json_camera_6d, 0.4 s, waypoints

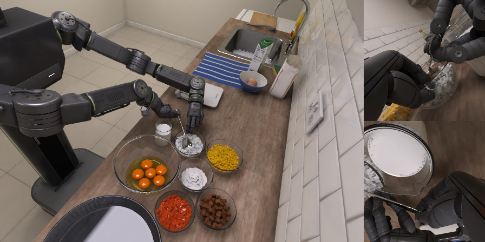R -18 -26 822, 96 17 22, -27 40 88, 0, tips 11 34 104, 16 43 105, 4 44 105, -9 36 47, -18 35 43. L 31 39 819, -13 98 15, 1 -15 99, 0, tips 13 -33 104, 20 -46 106, 5 -46 105, -9 -35 47, -18 -35 43. Camera 664, 10 -68 -73
{"right": {"position": [-0.018, -0.026, 0.822], "rotation": [-0.060, 0.903, -0.426, -0.267, 0.396, 0.879], "gripper": 0.000, "thumb": [0.011, 0.034, 0.104], "index": [0.016, 0.043, 0.105], "middle": [0.004, 0.044, 0.105], "ring": [-0.009, 0.036, 0.047], "little": [-0.018, 0.035, 0.043]}, "left": {"position": [0.031, 0.039, 0.819], "rotation": [-0.992, -0.126, -0.005, 0.014, -0.149, 0.989], "gripper": 0.000, "thumb": [0.013, -0.033, 0.104], "index": [0.020, -0.046, 0.106], "middle": [0.005, -0.046, 0.105], "ring": [-0.009, -0.035, 0.047], "little": [-0.018, -0.035, 0.043]}}

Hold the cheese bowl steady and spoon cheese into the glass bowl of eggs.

{"right": {"position": [-0.022, -0.033, 0.835], "rotation": [-0.023, 0.801, -0.599, -0.152, 0.589, 0.794], "gripper": 0.000, "thumb": [0.015, 0.052, 0.097], "index": [0.018, 0.033, 0.101], "middle": [0.004, 0.038, 0.102], "ring": [-0.009, 0.036, 0.047], "little": [-0.018, 0.035, 0.043]}, "left": {"position": [0.031, 0.039, 0.819], "rotation": [-0.992, -0.126, -0.004, 0.015, -0.148, 0.989], "gripper": 0.000, "thumb": [0.013, -0.043, 0.100], "index": [0.019, -0.040, 0.103], "middle": [0.005, -0.041, 0.102], "ring": [-0.009, -0.035, 0.047], "little": [-0.018, -0.035, 0.043]}}
